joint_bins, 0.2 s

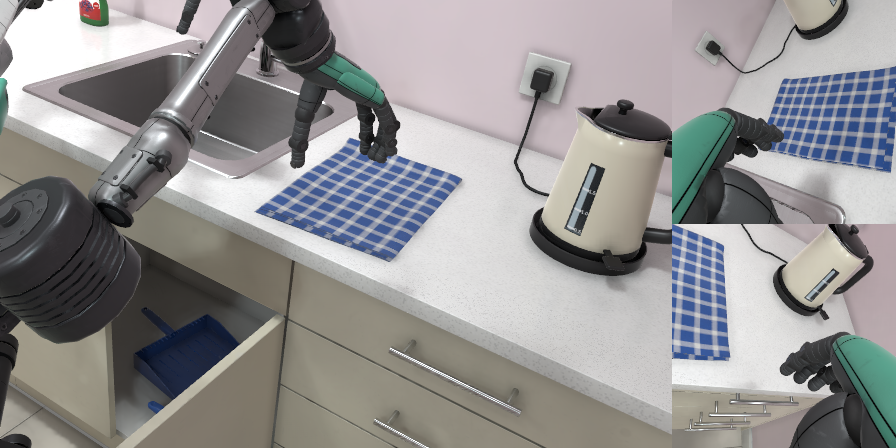R joints 134 38 -82 87 -90 85 -145, 585 -105 1124, 2 0 -100, 96 29 2, 81, tips 15 -1 125, 21 94 126, 4 95 125, -12 95 122, -28 96 106. L joints 152 52 -88 101 97 -98 50, 486 187 1174, 0 0 -100, -100 0 0, 96, tips 15 12 123, 21 -106 124, 4 -106 125, -13 -107 122, -28 -104 102. Torso joints 141. Camera 361 -842 1485, 26 82 -51, 96 -23 13

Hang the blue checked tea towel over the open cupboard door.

118 114 125 120 128 111 118 199 128 132 129 128 125 128 128 125 128 128 125 128 128 125 130 127 128 128 129 128 129 128 255 128 128 128 128 128 128 128 128 128 128 128 128 128 128 128 129
